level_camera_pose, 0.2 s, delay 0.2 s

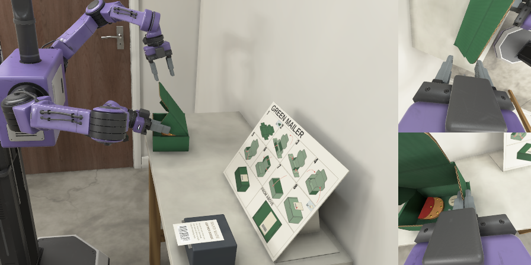R -86 633 1251, 93 32 18, 19 0 -98, 6. L -110 484 1424, 26 96 -4, -91 23 -35, 54. Base. Camera 1606, 3 46 89, 100 -6 0
R478658563593532518519500402006 L472621606526596496409523465054 B500500500

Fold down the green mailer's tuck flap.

R478658563593532518519501402005 L477622595517598504404518479054
